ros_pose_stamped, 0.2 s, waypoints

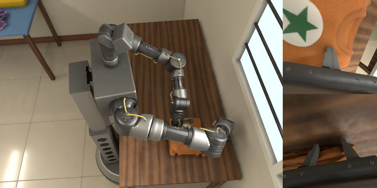R 519 -282 38, -17 2 -99, -15 -99 0, 60. L 355 -217 65, 3 -38 -92, -20 -91 37, 0. Base. Camera 95 -693 1427, 6 53 -85, 98 -18 -4
right_pose: {position: {x: 0.5194, y: -0.2825, z: 0.0377}, orientation: {x: -0.993, y: 0.076, z: 0.085, w: 0.006}}
right_gripper: {position: 0.0599}
left_pose: {position: {x: 0.3547, y: -0.2173, z: 0.0646}, orientation: {x: 0.976, y: -0.097, z: 0.035, w: 0.193}}
left_gripper: {position: 0.0000}
base: {forward: 0.0000, left: 0.0000, turn_left: 0.000}

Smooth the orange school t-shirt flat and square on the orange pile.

right_pose: {position: {x: 0.5127, y: -0.2803, z: 0.0425}, orientation: {x: -0.993, y: 0.081, z: 0.085, w: 0.006}}
left_pose: {position: {x: 0.3547, y: -0.2172, z: 0.0639}, orientation: {x: 0.976, y: -0.098, z: 0.035, w: 0.193}}
left_gripper: {position: 0.0007}
